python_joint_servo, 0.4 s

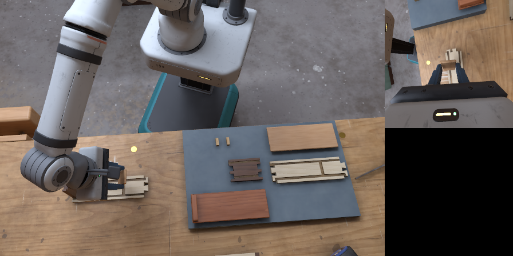R joints 4 35 85 16 78 62, 599 19 100, -27 29 -92, 93 32 -17, 34. Torso joints 465. Camera 745 256 869, -39 -13 -91, -30 95 0
arm.servo_j([0.075, 0.619, 1.481, 0.278, 1.359, 1.090])
arm.gripper.move(0.034)
torso.move(0.465)

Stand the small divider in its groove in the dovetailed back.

arm.servo_j([0.205, 0.706, 1.490, 0.604, 1.437, 0.774])
arm.gripper.move(0.024)
